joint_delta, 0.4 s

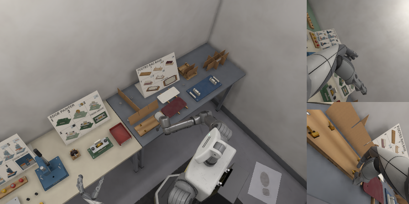R joints 22 39 -52 111 -1 -96 65, 556 -283 45, -8 -34 -94, 97 -25 1, 6, tips 17 33 122, 19 65 124, 7 47 79, -11 43 71. L joints -21 56 29 134 64 -18 103, 508 452 488, 57 -81 17, -82 -57 2, 104, tips 9 10 133, 25 -112 135, 7 -113 135, -11 -113 131. Torso joints 807. Base. Camera 96 518 1735, 31 -45 -84, -79 -62 4

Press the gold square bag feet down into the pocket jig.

R494501497493493518503498t500502500i500501500m500500501r500500501
